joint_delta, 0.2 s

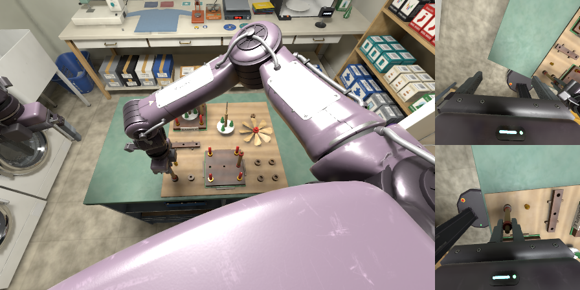R joints 92 2 -116 86 -64 3 105, 433 37 134, 0 0 -100, 93 -36 0, 18. L joints 125 42 -131 90 -75 25 132, 532 294 322, 0 0 -100, 0 -100 0, 110. Torso joints 897. Base. Head -23 59. Camera 120 -25 733, 48 -21 -85, -39 -92 0

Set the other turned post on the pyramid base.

R510506509512490505505491 L500500500501500500500500 B500500500 E501500
